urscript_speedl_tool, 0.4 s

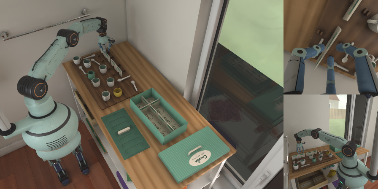R -296 1168 1565, 3 100 2, -84 4 -53, 31, tips 0 -24 147, 20 12 147, -20 12 147. Base. Camera 1274, 0 73 68, 100 0 0

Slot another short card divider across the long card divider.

speedl(in_tool([0.000, 0.002, 0.010, 0.00, 0.00, 0.00]), a=5)
rq_move(201)
set_thumb([0.000, 0.009, 0.001])
set_index([-0.005, -0.004, 0.001])
set_middle([0.004, -0.004, 0.001])
set_base([0.000, 0.000, 0.000])
